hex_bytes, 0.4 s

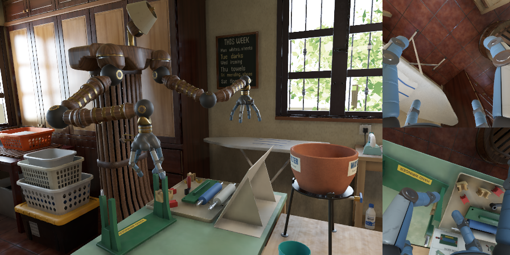R -209 392 1185, -1 100 -2, 83 2 56, 44, tips 0 -32 178, 146 0 158, 0 31 178, -144 0 160. L 396 297 2075, 0 100 0, -47 0 -88, 195, tips 0 110 179, 110 0 179, 0 -110 179, -110 0 179. Base. Camera 596, -1 17 99, 100 4 0

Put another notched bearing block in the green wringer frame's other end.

A3586596E7EF810B73C71800800800800800800800800800800800800800800800800800800000800800800800800800800800800800800800800800800
